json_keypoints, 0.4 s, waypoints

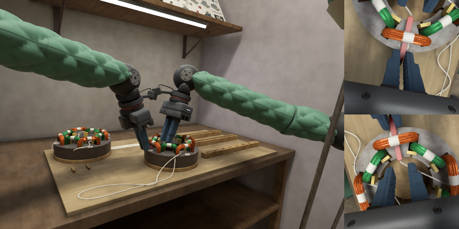R 596 136 931, -7 32 -94, 98 19 -1, 20. L 581 213 918, 7 -34 -94, -98 -20 0, 7. Base. Camera -12 406 1115, 89 -42 -15, -42 -91 6
{"right": {"points": [604.4, 97.6, 1044.7, 576.5, 132.4, 931.5, 615.8, 140.1, 931.3]}, "left": {"points": [573.1, 253.8, 1030.7, 567.9, 210.8, 918.0, 594.3, 216.1, 918.0]}, "base": [0.0, 0.0, 0.000]}

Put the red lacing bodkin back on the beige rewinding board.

{"right": {"points": [570.0, 43.3, 1110.1, 549.0, 83.2, 997.2, 588.9, 84.6, 997.3]}, "left": {"points": [553.9, 347.1, 1042.0, 552.2, 303.6, 929.8, 571.8, 307.5, 929.7]}}
